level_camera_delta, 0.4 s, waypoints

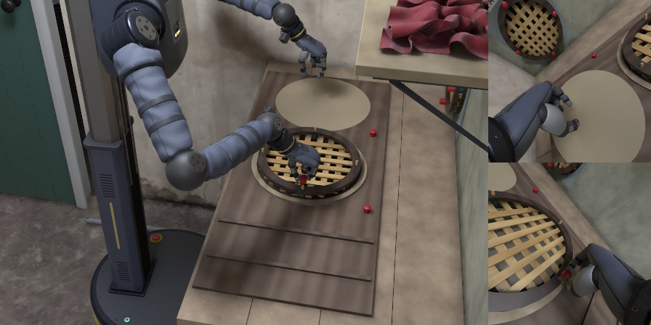R 156 1197 1398, 0 100 0, 99 0 14, 6, tips 15 32 124, 15 62 125, 6 45 63, -10 42 56, -22 41 51. L 217 1161 1876, 0 100 0, -98 0 20, 17, tips 15 -24 124, 15 -70 126, 6 -43 74, -10 -41 66, -22 -39 59. Base. Camera 1285, 0 63 77, 100 1 0

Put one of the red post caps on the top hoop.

R499502500500500500494t501511497i502491497m500500500r500500500l501500501 L500499500500500500499t500501500i499500500m500500500r500500500l500500500 B500500500
